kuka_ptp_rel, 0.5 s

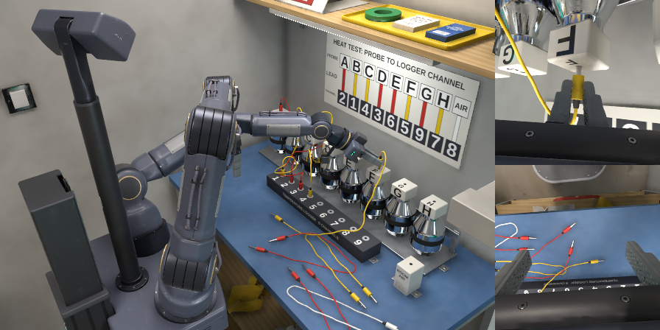R joints -49 20 5 94 -14 82 57, 306 32 346, 0 0 -100, 0 100 0, 110. L joints -7 75 46 40 -61 32 -1, 782 -103 239, 66 -50 -57, 61 80 0, 13. Torso joints 513. Base. Camera -215 -931 1030, 44 72 -54, 83 -55 -5

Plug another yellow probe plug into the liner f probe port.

R: PTP_REL {A1 0.02, A2 0.02, A3 -0.01, A4 -0.05, A5 0.00, A6 0.03, A7 -0.03}
L: PTP_REL {A1 0.50, A2 0.61, A3 -0.76, A4 0.87, A5 -0.26, A6 -1.47, A7 0.54}
L: GRIP(0.0)
